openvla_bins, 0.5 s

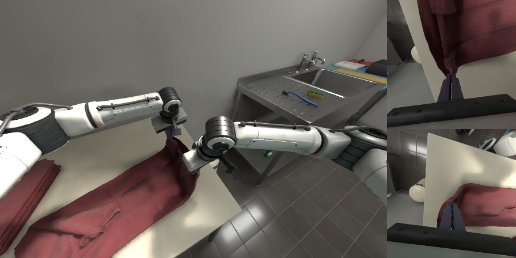R 3 155 490, -21 56 80, -84 32 -44, 4. L -116 34 625, -16 49 86, -85 38 -37, 4. Base. Head 0 42. Camera 559, 0 -74 -67

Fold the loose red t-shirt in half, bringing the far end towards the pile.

97 115 82 115 124 130 0 97 115 82 130 131 126 11 128 128 128 128 128
